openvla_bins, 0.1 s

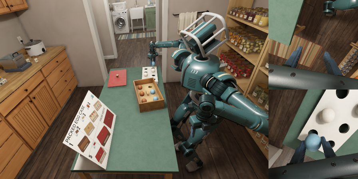R 205 -291 1632, 11 80 59, -74 46 -49, 41. L 335 226 759, 10 80 59, 99 -16 5, 60. Base. Camera 839, -10 -81 -58

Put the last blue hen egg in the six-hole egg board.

124 130 112 127 123 124 94 128 128 128 128 128 128 138 128 128 128
